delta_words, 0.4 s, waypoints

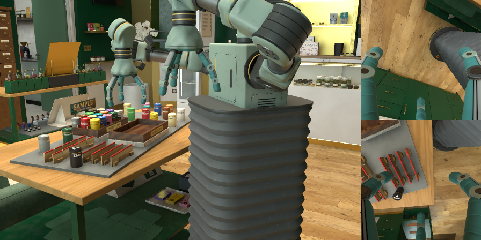R -198 220 1232, 0 100 0, 36 0 -93, 114, tips 0 -66 147, 56 32 147, -56 32 147. L 10 123 886, 0 100 0, -35 0 94, 142, tips 0 82 147, 71 -41 147, -71 -41 147. Base. Camera 470, 0 23 97, 100 0 0

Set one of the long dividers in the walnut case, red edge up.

R left 66 down 82 away 31 ccw 15 close 30t500511500i484490500m516491500 L right 1 tipaway 0 B500500500
